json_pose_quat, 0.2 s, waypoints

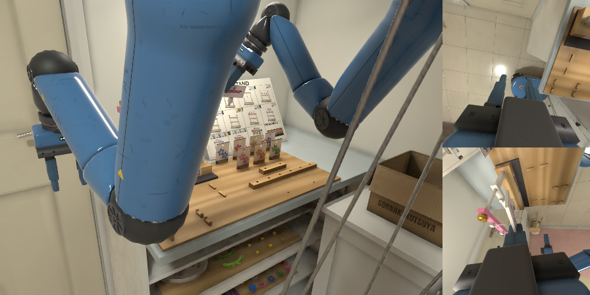R 574 -145 324, 31 49 -81, -95 15 -27, 4. L 507 289 179, 12 2 -99, 0 -100 -2, 42. Base. Camera -127 353 483, 76 -53 -37, -57 -82 2
{"right": {"position": [0.574, -0.145, 0.324], "rotation": [0.297, -0.647, 0.698, 0.079], "gripper": 0.004}, "left": {"position": [0.507, 0.289, 0.179], "rotation": [0.010, -0.998, 0.002, -0.058], "gripper": 0.042}, "base": [0.000, 0.000, 0.000]}

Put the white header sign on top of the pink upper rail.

{"right": {"position": [0.613, -0.069, 0.361], "rotation": [0.276, -0.654, 0.700, 0.075], "gripper": 0.000}, "left": {"position": [0.507, 0.289, 0.180], "rotation": [0.009, -0.998, 0.004, -0.060]}}
